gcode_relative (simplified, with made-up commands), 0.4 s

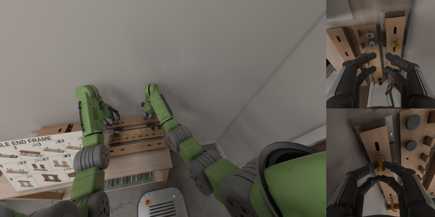R 621 17 939, 5 21 -98, -98 21 0, 5, tips 19 -10 146, 18 11 146, -18 5 143, -18 -5 143. L 567 226 997, -2 -21 -98, 99 -13 0, 19, tips 19 18 146, 18 -18 146, -18 -18 146, -18 18 146. Base. Camera 113 -12 1592, 65 -11 -75, -17 -98 0

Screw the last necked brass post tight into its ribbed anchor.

T1 G91 G1 X10.0 Y-9.7 Z-1.0 A-0.2 B0.0 C-48.3 S0.0
T1 M100 (thumb) 0.0 2.1 -1.1
T1 M100 (index) 0.0 -2.2 -2.1
T1 M100 (middle) 0.0 -3.1 -2.1
T1 M100 (ring) 0.0 2.1 -2.2
